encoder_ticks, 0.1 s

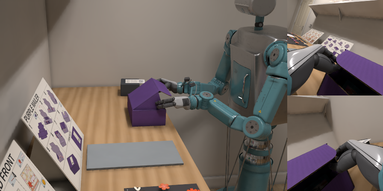R joints 12 20 -37 116 -59 -57 138, 542 -159 104, 89 37 -26, 44 -85 29, 20, tips 15 30 124, 20 66 125, 4 63 125. L joints 26 13 -57 106 -61 -74 142, 544 59 105, 89 -38 -26, -45 -85 -29, 0, tips 16 -39 125, 21 -57 126, 4 -51 124. Torso joints 275. Base. Camera 826 1451 627, -14 -94 -32, -99 14 2
2179,2275,1631,3367,1376,1396,3614,20,15,30,124,20,66,125,4,63,125,2344,2197,1401,3255,1348,1209,3664,0,16,-39,125,21,-57,126,4,-51,124,275,0,0,2048

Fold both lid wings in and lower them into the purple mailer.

2161,2283,1632,3396,1380,1386,3599,18,15,30,124,20,64,125,4,63,125,2343,2201,1399,3259,1353,1213,3661,0,13,-54,119,20,-41,120,4,-50,123,274,0,0,2048
